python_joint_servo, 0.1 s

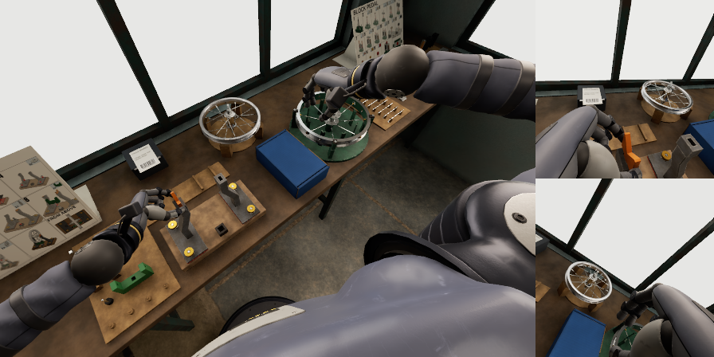R joints 84 93 -88 134 52 -50 50, 461 -340 389, 21 2 -98, 97 8 21, 33, tips 14 23 124, 24 71 125, 6 71 125, -10 40 66, -22 39 59. L joints 37 49 -74 123 3 -47 117, 464 49 239, 15 -70 -70, -98 -19 -1, 23, tips 16 -22 124, 15 -74 125, 6 -45 63, -10 -43 56, -22 -42 51. Torso joints 825. Base. Head -27 57. Camera 113 -32 773, 49 -25 -84, -45 -89 0
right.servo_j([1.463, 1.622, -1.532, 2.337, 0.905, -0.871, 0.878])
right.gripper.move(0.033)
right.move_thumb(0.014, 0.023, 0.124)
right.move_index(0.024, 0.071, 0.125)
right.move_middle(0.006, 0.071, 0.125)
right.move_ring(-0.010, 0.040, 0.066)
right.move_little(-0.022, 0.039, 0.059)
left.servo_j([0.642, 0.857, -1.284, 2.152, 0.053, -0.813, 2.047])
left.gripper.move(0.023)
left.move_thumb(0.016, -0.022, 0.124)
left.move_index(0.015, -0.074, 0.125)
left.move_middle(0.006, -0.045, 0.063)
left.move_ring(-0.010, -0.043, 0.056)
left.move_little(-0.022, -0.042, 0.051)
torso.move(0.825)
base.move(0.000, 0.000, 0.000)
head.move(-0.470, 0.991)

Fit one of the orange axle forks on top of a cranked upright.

right.move_little(-0.021, 0.039, 0.058)
left.servo_j([0.641, 0.856, -1.284, 2.151, 0.052, -0.814, 2.047])
left.gripper.move(0.026)
left.move_thumb(0.015, -0.019, 0.124)
left.move_index(0.015, -0.076, 0.125)
left.move_middle(0.006, -0.046, 0.063)
left.move_ring(-0.011, -0.043, 0.056)
left.move_little(-0.021, -0.042, 0.051)
head.move(-0.468, 0.991)
